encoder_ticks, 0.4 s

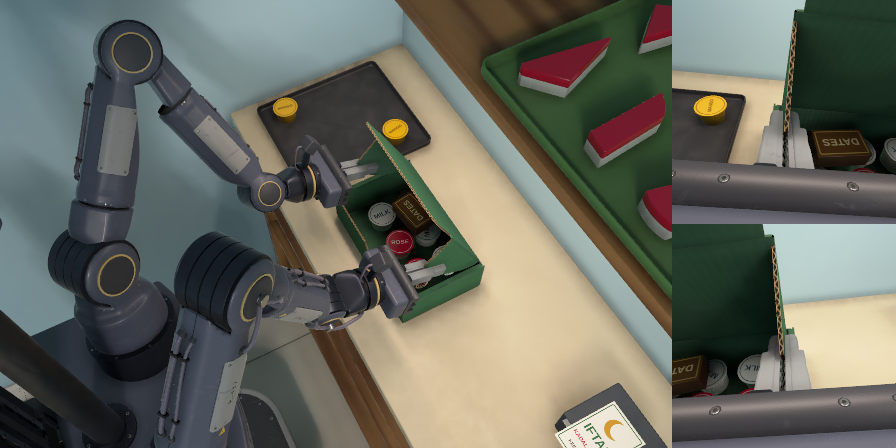R joints -51 54 -26 115 41 -49 167, 570 -14 138, 95 -1 -31, -1 -100 -1, 2. L joints 30 39 29 126 7 -55 139, 569 228 137, 95 2 -31, 2 -100 0, 2. Torso joints 521. Base. Camera 230 -466 1194, 18 49 -85, 90 -44 -6
1472,2667,1757,3352,2512,1486,3945,2,2389,2486,2376,3478,2123,1420,3628,2,521,0,0,2048

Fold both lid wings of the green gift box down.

1571,2791,1865,3361,2447,1162,4009,0,2434,2654,2332,3488,1884,1150,3663,0,521,0,0,2048
